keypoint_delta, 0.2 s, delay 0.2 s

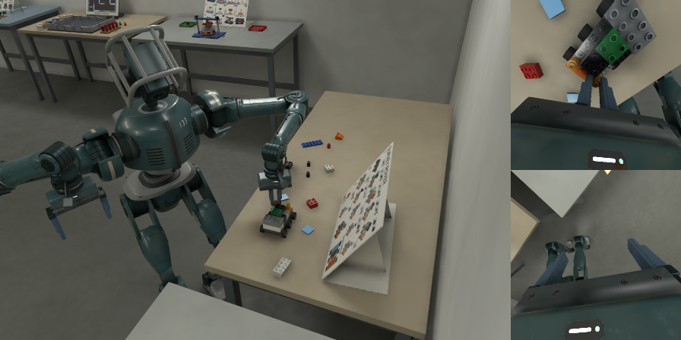R -497 691 782, 0 100 0, -81 0 -58, 110. L 5 925 1110, 0 100 0, -99 0 -12, 14. Base. Camera 996, -4 58 82, 100 7 0

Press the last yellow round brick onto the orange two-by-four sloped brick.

R500500500 L500509501515500502487500499 B500500500
